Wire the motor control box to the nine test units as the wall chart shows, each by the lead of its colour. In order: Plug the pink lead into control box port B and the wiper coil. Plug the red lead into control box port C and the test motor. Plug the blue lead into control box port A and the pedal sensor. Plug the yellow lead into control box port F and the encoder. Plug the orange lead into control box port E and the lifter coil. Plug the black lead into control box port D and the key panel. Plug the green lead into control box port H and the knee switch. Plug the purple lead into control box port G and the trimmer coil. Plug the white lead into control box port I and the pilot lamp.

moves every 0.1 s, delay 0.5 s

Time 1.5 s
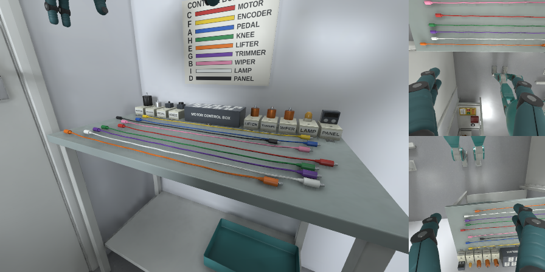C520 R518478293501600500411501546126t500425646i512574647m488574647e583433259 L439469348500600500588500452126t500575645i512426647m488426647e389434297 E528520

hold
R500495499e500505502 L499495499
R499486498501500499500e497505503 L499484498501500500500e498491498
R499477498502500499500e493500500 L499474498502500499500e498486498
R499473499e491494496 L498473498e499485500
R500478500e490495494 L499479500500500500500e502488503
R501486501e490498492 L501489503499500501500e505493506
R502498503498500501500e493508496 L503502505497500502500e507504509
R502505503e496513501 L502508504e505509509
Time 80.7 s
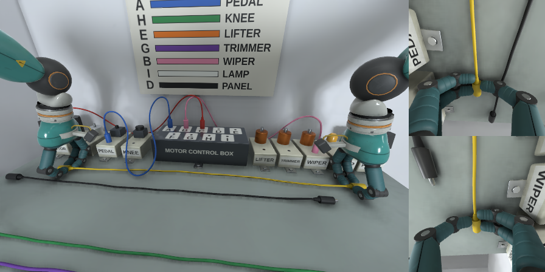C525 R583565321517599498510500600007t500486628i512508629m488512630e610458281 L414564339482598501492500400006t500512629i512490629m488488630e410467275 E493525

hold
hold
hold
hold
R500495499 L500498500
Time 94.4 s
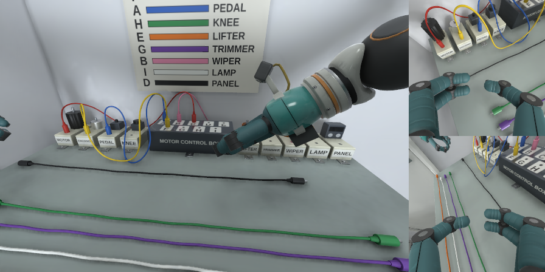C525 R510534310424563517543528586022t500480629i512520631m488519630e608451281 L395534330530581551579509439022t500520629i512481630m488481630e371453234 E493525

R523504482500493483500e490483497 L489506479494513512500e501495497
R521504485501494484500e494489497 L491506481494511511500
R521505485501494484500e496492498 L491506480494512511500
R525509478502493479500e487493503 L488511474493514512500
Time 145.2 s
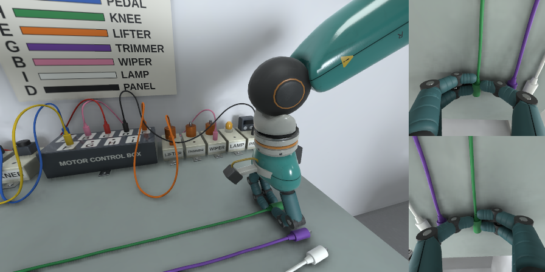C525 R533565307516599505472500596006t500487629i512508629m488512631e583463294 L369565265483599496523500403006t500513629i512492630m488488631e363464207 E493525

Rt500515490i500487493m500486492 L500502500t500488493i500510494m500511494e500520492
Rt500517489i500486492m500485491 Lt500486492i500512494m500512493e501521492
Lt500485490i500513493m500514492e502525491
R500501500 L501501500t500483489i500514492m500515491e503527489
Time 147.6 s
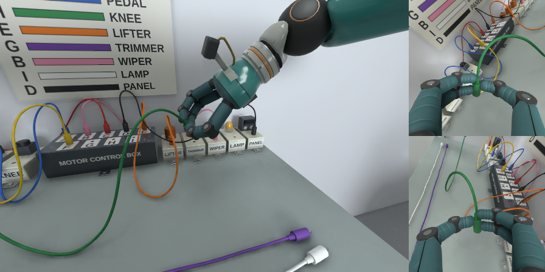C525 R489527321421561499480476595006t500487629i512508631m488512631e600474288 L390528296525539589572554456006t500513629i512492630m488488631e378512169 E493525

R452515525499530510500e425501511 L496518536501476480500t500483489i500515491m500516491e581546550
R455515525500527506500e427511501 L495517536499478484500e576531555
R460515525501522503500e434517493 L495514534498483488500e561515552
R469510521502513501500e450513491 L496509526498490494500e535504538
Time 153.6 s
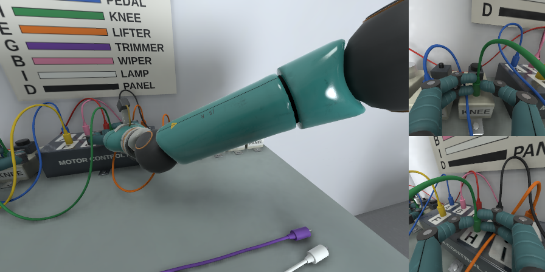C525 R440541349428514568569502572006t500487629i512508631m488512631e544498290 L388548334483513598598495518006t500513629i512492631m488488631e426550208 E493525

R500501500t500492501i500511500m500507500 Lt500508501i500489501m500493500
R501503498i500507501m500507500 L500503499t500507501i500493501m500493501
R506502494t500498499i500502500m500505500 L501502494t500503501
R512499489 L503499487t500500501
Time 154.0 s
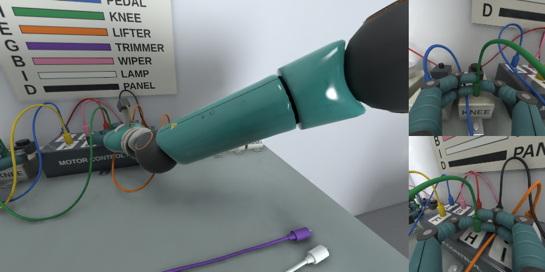C525 R440541349428513568569502572007t500487629i512510630m488513631e544498290 L388548334483512598598495518008t500513629i512490630m488487631e426550208 E493525

R521493482498498501500t500501500 L504495478t500499500
R527487476496494502500m500499500 L504491471498502500500i500501500
R530484477491488503500m500498500 L501485470490510500500m500501500
R530484479485483504500 L498481472480517500500m500502500e451487483
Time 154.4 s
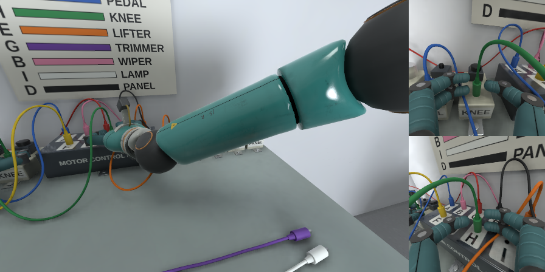C525 R441541348428513568569502572023t500479630i512520630m488520630e546498290 L388548333483512598598495518024t500521629i512481631m488480630e426550207 E493525

R529485481483481504500m500498500 L496480474474521501500e434476494
R528487482482482503500 L495480476470521501500e428466504
R529489484482483501500 L494480477468519502500m500501500e429457515
R529491485483484500500 L493481477467517504500e436452523
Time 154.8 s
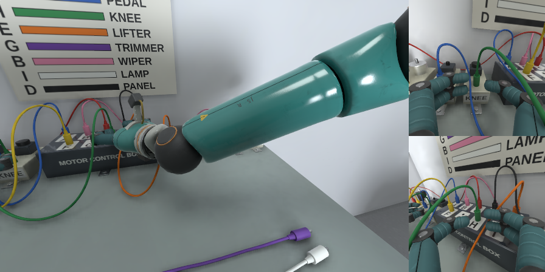C525 R451536340422516561562509578023t500480630i512519630m488521631e562492294 L389544322489518598599496512024t500520629i512481631m488479631e424550198 E493525

R529495486483486498500 L492484478466515505500e445449529
R528495486483487497500 L492485479465513506500e455447534
R526494486484488496500 L492486479465511508500e461441534
R526496486484490495500 L492488479465509509500e465433530
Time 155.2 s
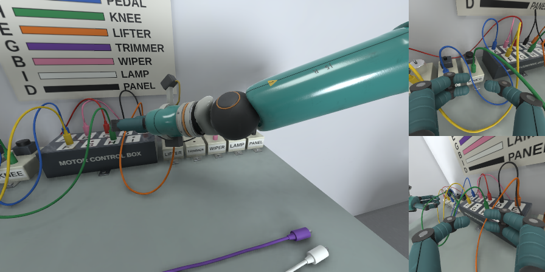C525 R463530331409525534540533585022t500480630i512519630m488519630e583489292 L388537311515556582599497484022t500520629i512481631m488481631e396537198 E493525

R527498486484492494500 L492490479465506510500e473431529
R527498486485493492500 L491492479466503511500e484438531
R525500487487494491500 L492495479468501511500e494453531
R524501488488495490500 L493498481471500511500e500464529
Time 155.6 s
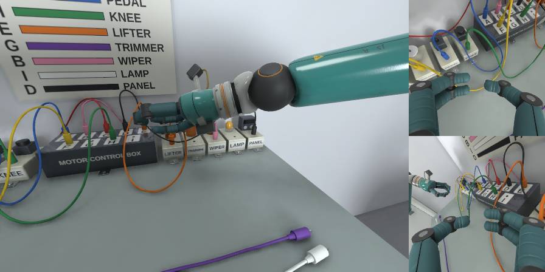C525 R475527324406534509526552581022t500480630i512519630m488519630e595489288 L386531301520589541594494466022t500520629i512481631m488481630e376515211 E493525

R523502489489497490500 L494500483474499511500e502466526
R521501490491499490500 L495501484478497510500e503466522
R520502490491499489500 L496503484480496510500e504468519
R522502489492500487500 L495504482480495510500e506470519
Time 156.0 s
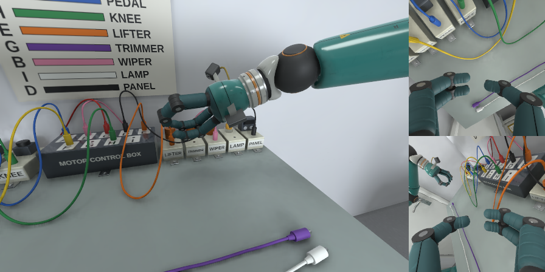C525 R485527319410543493525564572022t500480630i512519630m488519630e599484286 L383529292508600497593492464022t500520629i512481631m488481630e369494220 E493525

R530507485491502482500 L494509476479492512500e508474519
R537507482490504477500 L493511471480488514500e508478516
R542511478492507472500 L491514465488484514500e500484500
R545516476495510468500e498451493 L490518461499482511500e490489478
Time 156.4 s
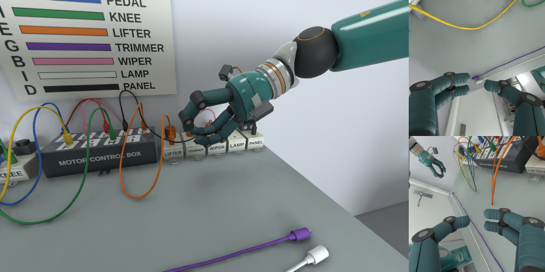C525 R495528314417554483533571563022t500480630i512519630m488519630e603476286 L380528284493592462595494469022t500520629i512481631m488481630e369478231 E493525

R545517476500512467500e492451494 L489520460513482507500
R542517477505513468500e488456495 L490519461525484503500
R537521479507512472500e483467500 L492520465532489500500
R531520483509510477500e480474503 L493517472535493498500
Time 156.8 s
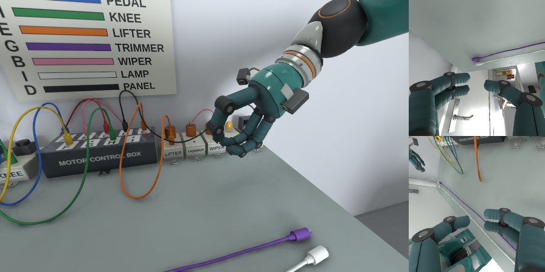C525 R512532305439576478560563549022t500480630i512519630m488519630e606458283 L377532270485574435599508487022t500520629i512481631m488481630e371465238 E493525

R524521486509508482500e482490507 L494516478532496497500
R517519490508506486500e488504509 L496515484528498497500
R511516493506505490500e490508509 L497512490522499498500
R506511496504503493500 L498509495516500499500
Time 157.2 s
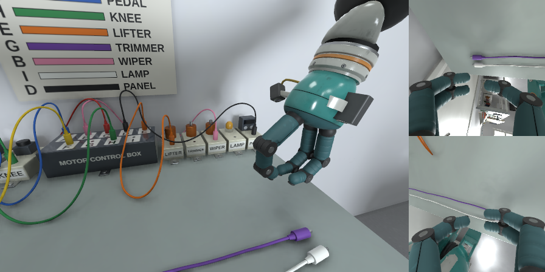C525 R529539297470595488587532538022t500480630i512519630m488519630e605444281 L373540256493588452598514511022t500520629i512481631m488481630e366459221 E493525

R503506498502502496500 L499505498509500499500
hold
hold
hold
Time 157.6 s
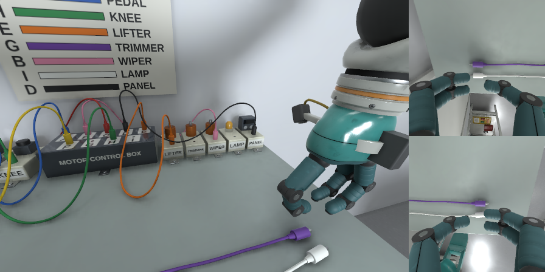C525 R539547292494600502595505530022t500480630i512519630m488519630e598438283 L371547248498600494598503521022t500520629i512481631m488481630e367444194 E493525

R494505501 L504505504
R488511502 L509511508500499500500
R485517503 L511518511500498500500
R486520503 L511520511500497500500
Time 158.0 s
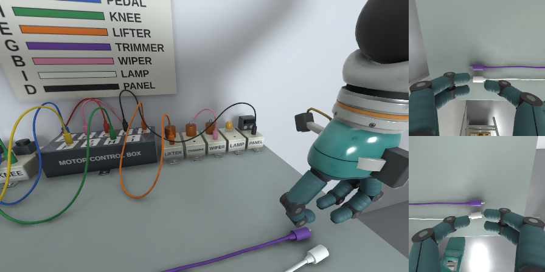C525 R541550291499600505596500528022t500480630i512519630m488519630e595440285 L371549248499600505598500522022t500520629i512481631m488481630e369440189 E493525

R491519502 L508519508
R495516501 L504517504
R498512500 L501513500
R499508500 L500508500
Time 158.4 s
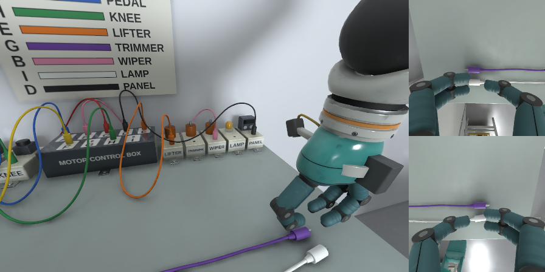C525 R536554292499600505596500528022t500480630i512519630m488519630e591443289 L374553250499600505597500523022t500520629i512481631m488481630e367444193 E493525

R500505500 L500505500
R500504500 L500504500
R500502502 L500503502
R499501504 L499502505m500499502
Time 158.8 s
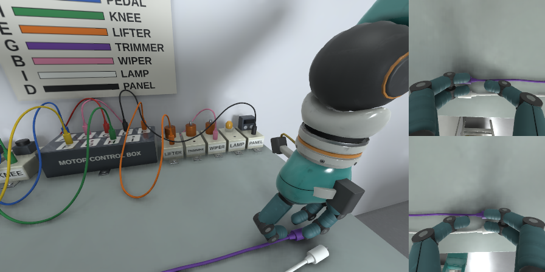C525 R534561292499600505596500528022t500480630i512519630m488519630e587449292 L376561252499600505597500525022t500520629i512481631m488481630e365449198 E493525

R498501507 L498501508
R497501509i500501501m500501501 L497500510
R497501509e495498501 L497500511i500499500
R497501509m500502502 L497500511m500499501
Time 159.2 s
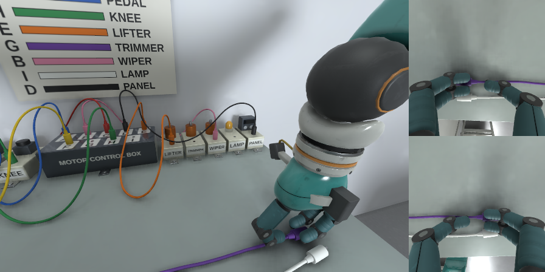C525 R534562292499600505596500528021t500480630i512519630m488519630e586450292 L376562253499600505597500525022t500520629i512481631m488482629e365449198 E493525

R498501508 L497500509
R499500506 L499500506
R500497503 L500497504
R500493502500499500500m500502502 L499492501
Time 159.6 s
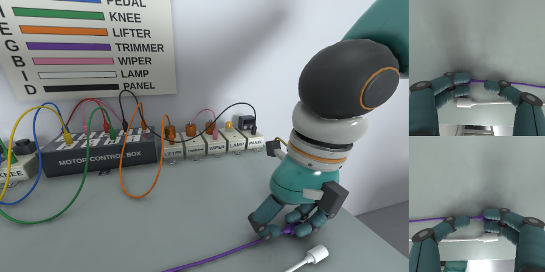C525 R533563295499600505596500528021t500480630i512519630m488518630e585450293 L375562256499600505597500525022t500520629i512481631m488481630e365451201 E493525

R501487501500493499500 L498487499499507501500
R503483501499485498500m500500499 L497484499498516502500m500500499
R504485501498473496500m500499499 L496486500496527502500
R505490501497463495500e494488498 L496490499494536503500
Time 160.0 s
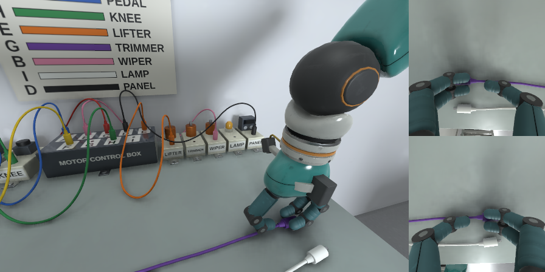C525 R532562298499600505596500528021t500480630i512519631m488519630e584450293 L374562259499600505597500525022t500520629i512481631m488481631e364452202 E493525

R505493502496459494500 L495493499494541503500
R505494502496458494500 L494494499494542503500
R506495502497458494500 L493495498493542503500
R507495502497458494500 L493495499493542504500
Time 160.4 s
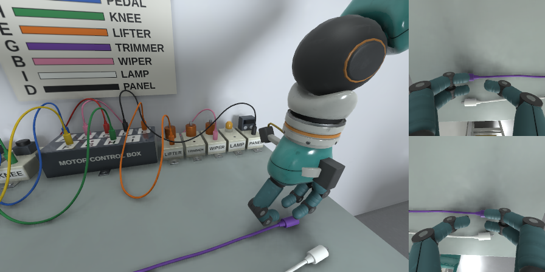C525 R533556298501600503587498549022t500480630i512519631m488520631e585445291 L373556259497600503600502502022t500520629i512481631m488481631e365450200 E493525

R507496502497458493500e493494500 L493496499494542504500
R508497502497459494500e493494500 L493497497494541503500
R508497502497465495500 L492497497495534503500
R507498502498474496500 L493498498496526502500
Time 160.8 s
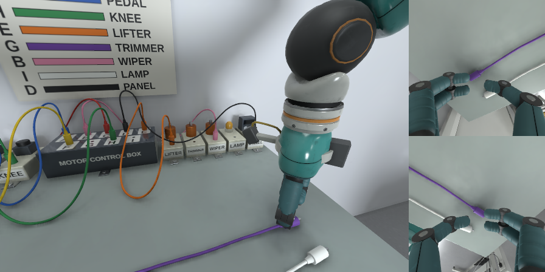C525 R535554299507600501549496587022t500480630i512519631m488519631e583443291 L371553258493600497587505450022t500520629i512481631m488481630e365450200 E493525

R504499502499485497500 L496499499498515501500
hold
hold
hold
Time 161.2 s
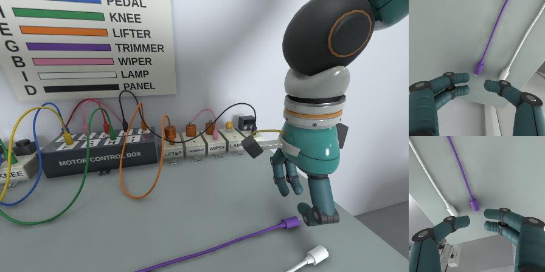C525 R539552300515599504485499599022t500480630i512519631m488519631e581440291 L367551257485599495538502407022t500520629i512481631m488481630e365449200 E493525

R496505498 L505504501500501500500
R492510496500499501500 L509510501500502500500
R490516495500498501500 L511517501500503500500
R490519496500498500500 L511520502500504500500
